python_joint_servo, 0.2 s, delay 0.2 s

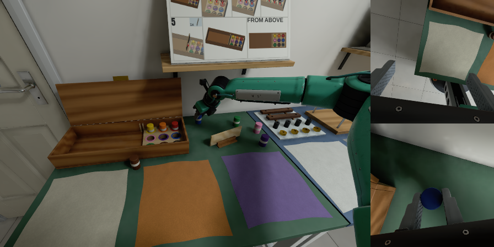R joints 109 42 -113 93 -91 52 -152, 729 -211 59, 46 20 -86, 42 -91 1, 30. L joints -13 137 36 96 137 -98 30, 481 345 358, 0 0 -100, 0 -100 0, 110. Torso joints 455. Base. Head -12 36. Camera 140 -18 462, 79 -17 -59, -21 -98 0
right.servo_j([1.895, 0.737, -1.976, 1.624, -1.596, 0.899, -2.645])
right.gripper.move(0.030)
left.servo_j([-0.231, 2.385, 0.634, 1.673, 2.393, -1.707, 0.528])
left.gripper.move(0.110)
torso.move(0.455)
base.move(0.000, 0.000, 0.000)
head.move(-0.208, 0.627)

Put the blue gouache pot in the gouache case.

right.servo_j([2.016, 0.812, -2.022, 1.865, -1.723, 0.997, -2.282])
right.gripper.move(0.000)
left.servo_j([-0.233, 2.385, 0.633, 1.672, 2.392, -1.706, 0.527])
head.move(-0.206, 0.628)
